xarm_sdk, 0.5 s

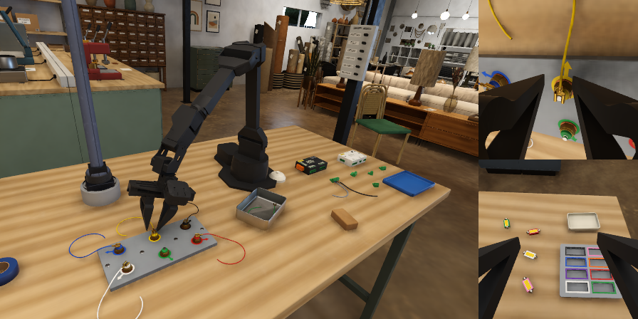R 283 -476 197, 82 9 -56, 16 -98 8, 66. L 229 89 33, 15 -32 -93, 7 95 -32, 24. Camera 754 -23 470, -76 49 -43, 50 86 8
right.set_servo_cartesian([283.2, -476.2, 196.5, 172.0, -55.5, 15.6])
right.set_gripper_position(850)
left.set_servo_cartesian([229.2, 89.5, 33.2, -161.4, 9.4, 178.9])
left.set_gripper_position(305)

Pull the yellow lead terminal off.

right.set_servo_cartesian([283.2, -476.1, 196.8, 171.9, -55.5, 15.8])
left.set_servo_cartesian([229.4, 90.0, 31.4, -161.3, 9.4, 179.4])
left.set_gripper_position(62)
